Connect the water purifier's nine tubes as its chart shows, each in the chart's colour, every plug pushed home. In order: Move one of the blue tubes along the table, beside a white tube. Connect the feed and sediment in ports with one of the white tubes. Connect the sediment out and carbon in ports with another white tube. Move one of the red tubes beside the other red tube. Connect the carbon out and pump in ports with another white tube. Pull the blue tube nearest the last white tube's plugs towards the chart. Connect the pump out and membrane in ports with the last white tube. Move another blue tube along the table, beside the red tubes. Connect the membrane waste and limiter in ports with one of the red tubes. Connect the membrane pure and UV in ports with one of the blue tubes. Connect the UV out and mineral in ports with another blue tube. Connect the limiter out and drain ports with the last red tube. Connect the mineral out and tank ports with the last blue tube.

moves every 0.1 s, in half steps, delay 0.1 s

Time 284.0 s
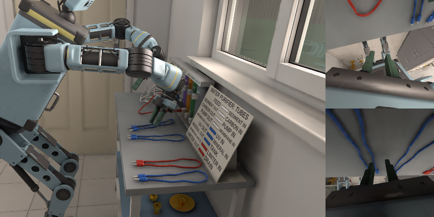C520 R497621530459587471559501419028e482544486 L470596578449578464500458409028e444528647

R432478464
R446484469
R462490481
R480494489
hold
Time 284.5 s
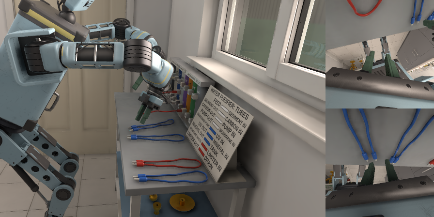C520 R481616522460587471559501419028e481536473 L470596578449578464500458409028e444528647

hold
hold
R495514505500504500492
R489528508500508500500
R487544508498510502500
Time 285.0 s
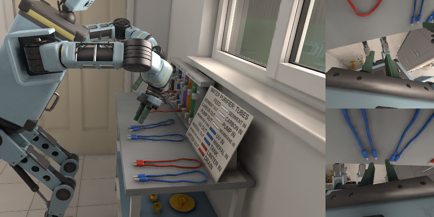C520 R480617522459587472558501418024e481536472 L470596578449579464500458409028e444528647

R489550508498508500500
R495544505500504500500
R500528500
R500514498
hold
